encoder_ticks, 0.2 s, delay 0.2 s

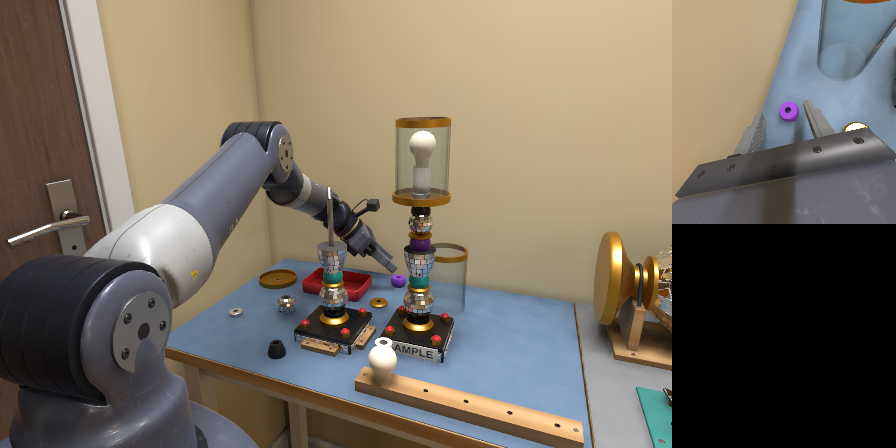R joints -11 79 34 -50 61 -86, 781 -8 64, 36 -61 -70, -86 -51 -1, 56. Torso joints 461. Base. Camera -122 -348 458, 84 45 -29, 46 -89 -4
1919,2944,2430,1476,2742,1071,56,461,0,0,2048

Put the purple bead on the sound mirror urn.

1925,2955,2421,1475,2735,1070,56,461,0,0,2048
